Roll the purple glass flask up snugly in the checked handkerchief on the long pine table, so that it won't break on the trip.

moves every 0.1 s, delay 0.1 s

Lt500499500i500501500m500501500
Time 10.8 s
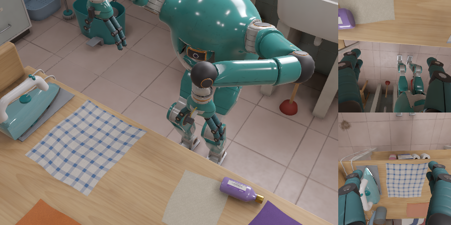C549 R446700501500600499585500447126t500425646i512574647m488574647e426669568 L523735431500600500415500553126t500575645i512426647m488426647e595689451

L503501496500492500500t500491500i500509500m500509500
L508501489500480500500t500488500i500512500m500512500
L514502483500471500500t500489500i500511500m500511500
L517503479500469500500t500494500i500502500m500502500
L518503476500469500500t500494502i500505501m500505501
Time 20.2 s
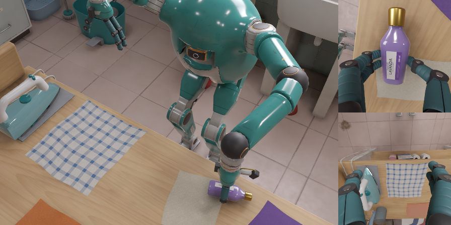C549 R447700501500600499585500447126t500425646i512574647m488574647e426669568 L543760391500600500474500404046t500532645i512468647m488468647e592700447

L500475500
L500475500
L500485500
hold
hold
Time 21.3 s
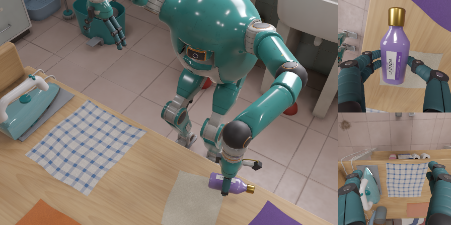C549 R446699501499600499585500447126t500425646i512574647m488574647e425669568 L542749391500600500474500404046t500532645i512468647m488468647e590696447

B531477496
B537473495
B541469495
B545466494
B547464494
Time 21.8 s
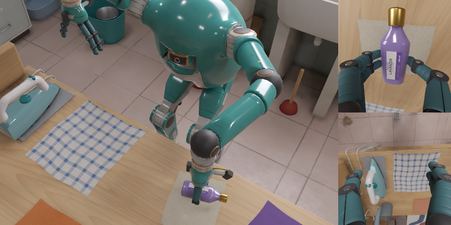C549 R424699495499600499584500445126t500425646i512574647m488574647e405669562 L519749383500600500472500404046t500532645i512468647m488468647e568696439

B548464494
L500499500 B547465494
B545467494
B540469495
B536472495
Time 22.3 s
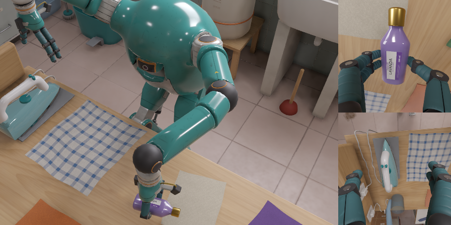C549 R395700487500600499583500444126t500425646i512574647m488574647e375669554 L487749373501600500470500405046t500532645i512468647m488468647e535696427

B531477496
B524482497
B516488498
B508494499
hold
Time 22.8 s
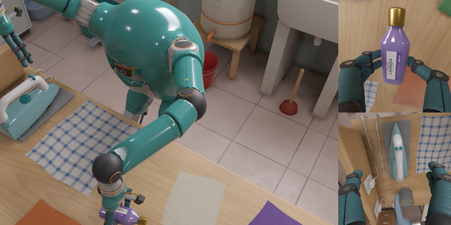C549 R373700481500600499582500442126t500425646i512574647m488574647e356669550 L463749367501600500469500405046t500532645i512468647m488468647e515696421

hold
hold
hold
R500500500500499500500t500501500i500499500m500499500 L498500502
R508500501500491500500t500509500i500491500m500491500 L493501514500502500500
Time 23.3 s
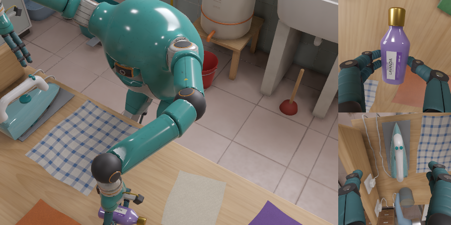C549 R373700482500600499582500442126t500425646i512574647m488574647e356669550 L463749367500600500469500405046t500532645i512468647m488468647e514696421

R518500501500483500500t500512500i500488500m500488500 L486501529500505500500
R525501502500480500500t500511500i500489500m500489500 L480501542500506500500
R529502502500479500500t500508499i500490499m500490499 L475500550500506500500
R529504502500479500500t500507500i500489500m500489500 L474500552500506500500
R530506502500479500500t500506500i500489500m500489500 L474500553501506500500
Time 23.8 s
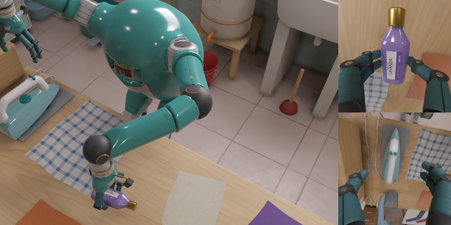C549 R383700482500600499595500468104t500439646i512560647m488560647e357669548 L455750383501600499461500408046t500532645i512468647m488468647e519694422

R529510502500479499500t500506500i500488500m500488500 L474499552501506501500e495491503
R528513502501479499500t500507500i500489500m500489500 L473499553501506501500e489490503
R526516502501480500500t500508500i500489500m500489500 L474499553501505500500e485492502
R524519501500480500500t500508500i500488500m500488500 L474499552501505500500e481493502
R522521501500479499500t500509500i500488500m500488500 L474499552501506500500e477493503
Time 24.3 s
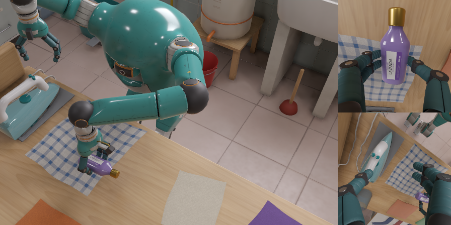C549 R398706483500600500600500507077t500449646i512543647m488543647e358669543 L441750412500600500451500413046t500532645i512468647m488468647e515690423

R520523502500479499500t500509500i500488500m500488500 L474502552501506500500e474493504
R519524502500479500500t500509500i500495500m500495500 L474508552500505500500
R517525501500480500500t500511500i500495500m500495500 L477513547500504500500
R517526500500480500500t500512500 L485517532i500513497m500514496
R517526501500479499500t500503499i500496499m500496499e501507489 L493519515
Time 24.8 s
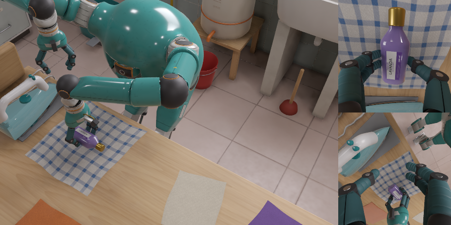C549 R409719484500600500590501544051t500462646i512530647m488530647e358673537 L428753440501600499443500418046t500532645i512468647m488468647e500687425

R517526501500479499500t500511497i500489497m500489497 L498516505
R517525501500480500500t500504499i500497499m500497499 L500510501
R516525501500480500500t500513497i500493498m500493498 L500506500
R515524501500481500500t500499501i500505501m500505501 L500504500
R510515501500488500500
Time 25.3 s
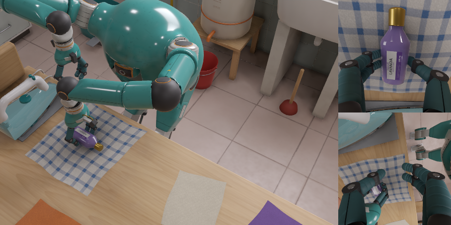C549 R418733484500600500566500575031t500474644i512522645m488522645e359677529 L426761444501600500443500418046t500532645i512469646m488469646e497690425

Rt500495502i500506502m500506502
hold
R500500500500500499500
hold
hold
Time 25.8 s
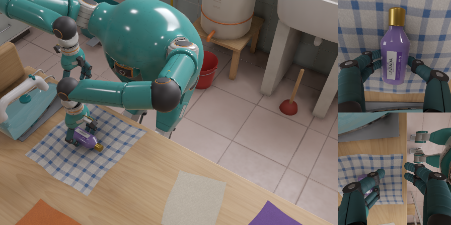C549 R421737485500600500558500582038t500472645i512527647m488527647e359679527 L426761444501600500443500418046t500532645i512469646m488469646e497690425

R501503498 L500496500t500488498i500510498m500510498
R502508496 L500491500t500496499i500503499m500504499
R503511495 L500481500t500501500i500499500m500499500
R504512494 L502474500t500502500i500498500m500498500
R505513494 L510474501t500503500i500497500m500497500e512486504
